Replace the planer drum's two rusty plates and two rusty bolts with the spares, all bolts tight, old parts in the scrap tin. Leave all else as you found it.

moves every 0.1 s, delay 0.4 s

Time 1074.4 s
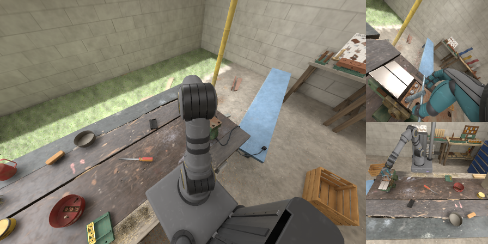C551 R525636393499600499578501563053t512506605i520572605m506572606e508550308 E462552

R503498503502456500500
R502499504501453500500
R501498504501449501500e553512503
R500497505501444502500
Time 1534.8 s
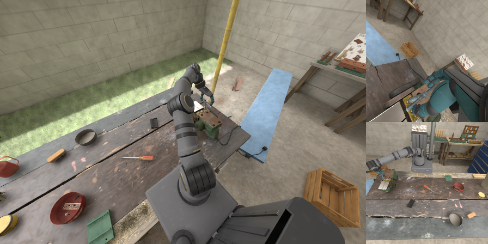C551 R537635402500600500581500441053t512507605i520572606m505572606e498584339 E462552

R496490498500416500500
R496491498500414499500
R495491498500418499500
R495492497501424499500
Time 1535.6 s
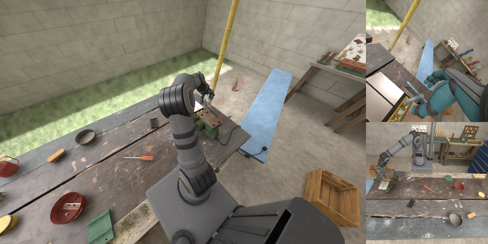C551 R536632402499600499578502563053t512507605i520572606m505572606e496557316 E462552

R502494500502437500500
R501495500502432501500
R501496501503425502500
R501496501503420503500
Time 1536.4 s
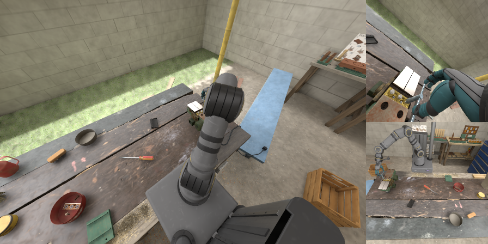C551 R535630401502600498453503588053t512507605i520572606m505572606e525552310 E462552

R502514499500482501500
R500517499
R500514500
hold
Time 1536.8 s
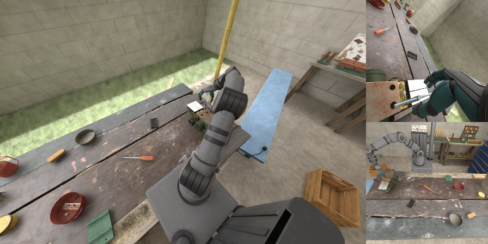C551 R536630401501600500404501529053t512507605i520572606m505572606e536565322 E462552

hold
hold
hold
R498500501500525500500
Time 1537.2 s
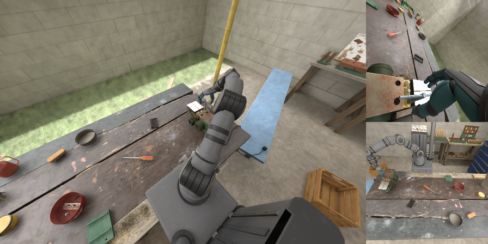C551 R536634401500600500402500519053t512507605i520572606m505572606e538570326 E462552

R497500501500550500500
R497499501500571500500
R498499500500580500500
R500500500500581500500
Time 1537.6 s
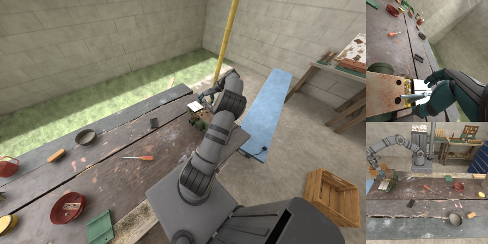C551 R536635401500600500402500520053t512507605i520572606m505572606e538570326 E462552

R500500501501578500500
R501500501501572500500
R500499502502565500500
R499498503502559500500
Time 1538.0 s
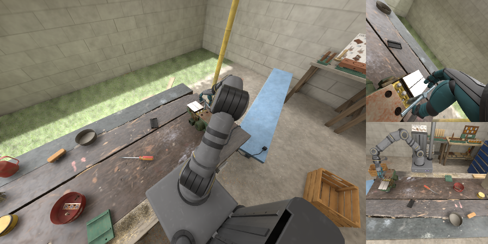C551 R535635401501600499436501577053t512506605i520572606m505572606e533559317 E462552

R499497504502557499500
R499497504502558499500
R501496504502561498500
R502494504502567497500
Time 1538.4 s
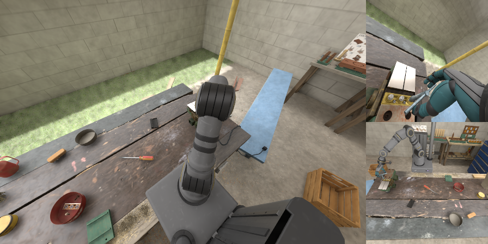C551 R536636401500600498506502600053t512506605i520572606m505572606e520552310 E462552

R502493505501574497500
R501493504501580497500
R500495503500584497500
R500498501500586497500
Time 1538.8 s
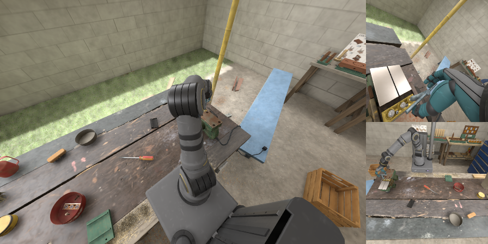C551 R536637401497600498561503579053t512506605i520572606m505572606e503553313 E462552

R500500500499585498500
R499502498498568498500
R498503498498543499500
R498501498498504500500
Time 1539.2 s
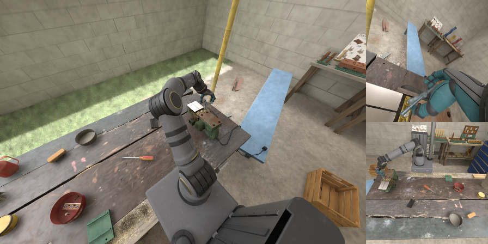C551 R537635403498600501600502509053t512506605i520572606m505572606e486567323 E462552

R498498499499467500500
R497495500499438500500
R496492499499423499500
R496491498499416499500
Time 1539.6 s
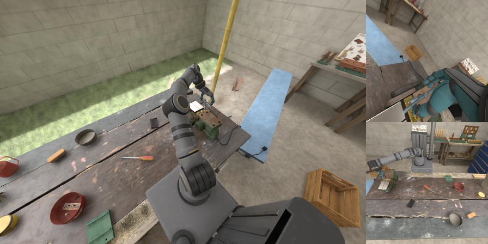C551 R537635402500600501583500445053t512506605i520572606m505572606e493584338 E462552

R496491498499414499500
R496492497500416499500
R496492497500420499500
R496492498501425499500
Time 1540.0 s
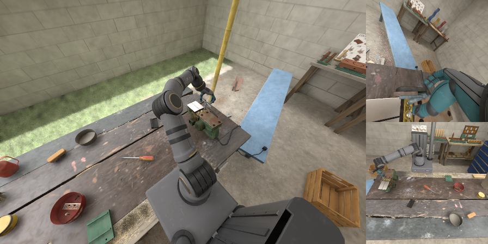C551 R537633403499600501600501498053t512506605i520572606m505572606e486575329 E462552

R497492499502431499500
R499491499503435499500
R501492499503436499500
R501493500503433500500
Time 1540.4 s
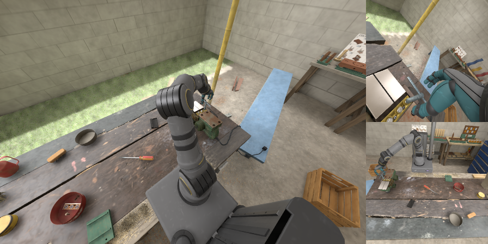C551 R536632402499600498567502574053t512506605i520572606m505572606e495556314 E462552

R501494501502428501500
R500495501502422502500
R501496501502418502500
R502497500502415503500
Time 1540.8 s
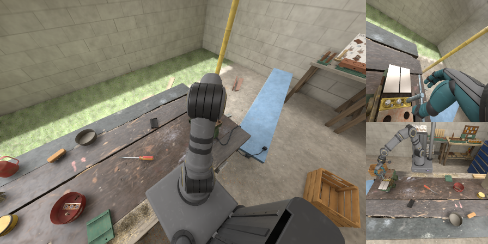C551 R536631401501600498505502600053t512506605i520572606m505572606e514550308 E462552

R503499499501419502500
R503504498501441502500
R503509498500465502500
R501515498
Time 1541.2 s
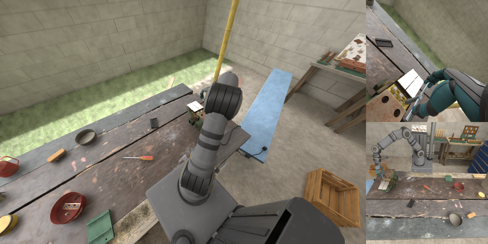C551 R535630401502600499432502574053t512506605i520572606m505572606e526555314 E462552

R500517499500500501500
R499513501500525500500
R498508501500551500500
R498502501500571500500
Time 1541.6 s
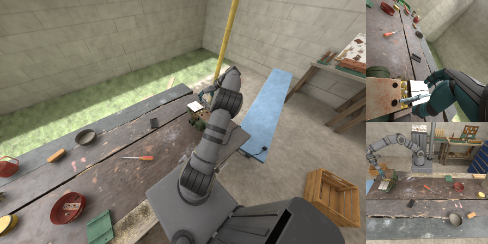C551 R536631401500600500402500522053t512506605i520572606m505572606e535568326 E462552

R498500500500580500500
R499499500500580500500
R499500501500577500500
R500499501501572500500
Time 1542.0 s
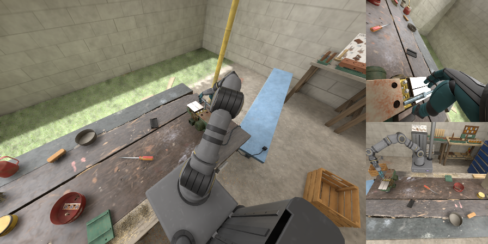C551 R536635401500600500411500547053t512506605i520572606m505572606e534566324 E462552

R500499502502566499500
R499498503502561499500
R499498504502560499500
R499497505502562499500e422521516
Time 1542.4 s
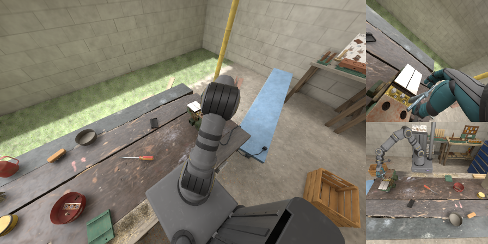C551 R536636401500600498474502596053t512506605i520572606m505572606e524554313 E462552

R501495505502566498500e416535522
R501492505502572497500
R501491505502578496500
R500493504501582496500
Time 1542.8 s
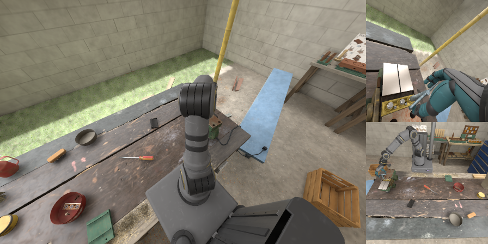C551 R536637401498600497538503593053t512506605i520572606m505572606e509552311 E462552

R499496503500585497500
R499499501500586498500
R500501499499581498500
R500502497498559498500
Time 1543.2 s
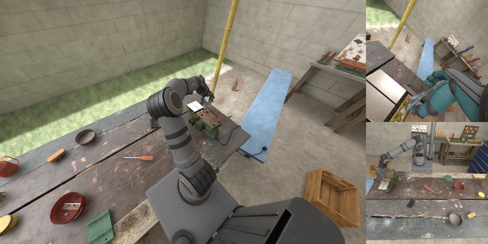C551 R537636402497600499591503542053t512506605i520572606m505572606e487563319 E462552

hold
R499501497498515500500
hold
hold
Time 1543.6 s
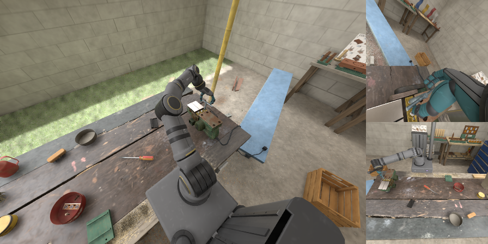C551 R537634403499600502591501459053t512506605i520572606m505572606e486582334 E462552

hold
hold
R499499501500475500500
R498497501500450500500
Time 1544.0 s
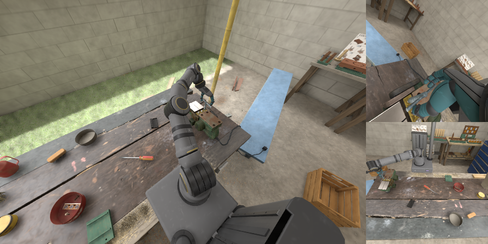C551 R537635402500600500581500441053t512506605i520572606m505572606e493589340 E462552

R497493501500429500500
R497491498500419499500
R497490498500415499500
R497491497500414499500
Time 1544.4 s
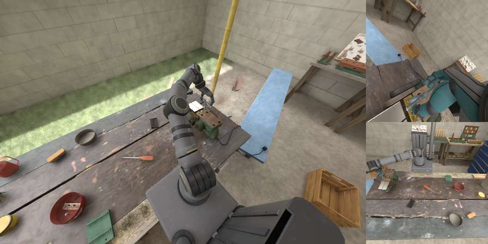C551 R537635402500600500586501449053t512506605i520572606m505572606e493588339 E462552

R496493497500416499500
R496493497501420499500
R497493498502425499500
R498491499503431499500
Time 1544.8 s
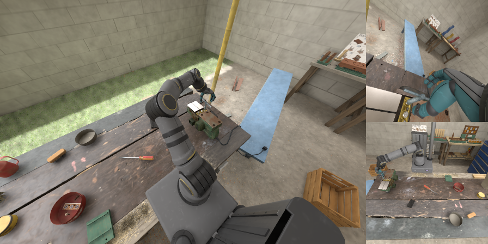C551 R537632403498600500596502527053t512506605i520572606m505572606e483572325 E462552

R499490499503434499500
R500491499503433499500
R500492500503428500500
R500494501503422501500
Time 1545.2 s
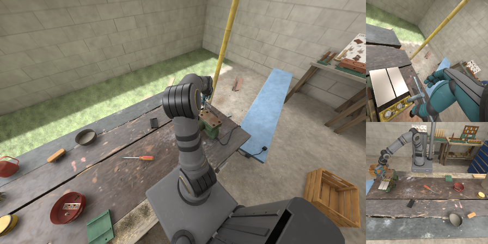C551 R536632401498600497546503589053t512506605i520572606m505572606e500554312 E462552

R501496501503418502500
R501497500502415503500
R502498499501415503500
R503502498500431502500
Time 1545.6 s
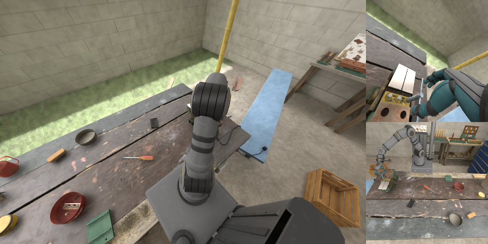C551 R536630401502600497477503597053t512506605i520572606m505572606e517551310 E462552

R503507498500456502500
R502513498
R501516499
R499515500500515501500e494492495
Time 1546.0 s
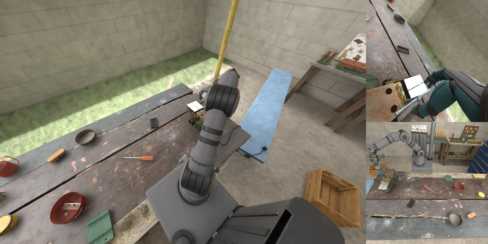C551 R535630401502600500411501546053t512506605i520572606m505572606e528560321 E462552

R498510501500541500500
R497504501500564500500
R498501501500578500500
R499500501500583500500
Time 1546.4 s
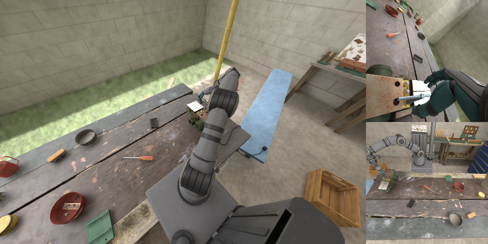C551 R536633401500600500402500520053t512506605i520572606m505572606e533569328 E462552

R500500501500584500500
R500499500501579500500
R500499501502572500500
R499498503502565499500
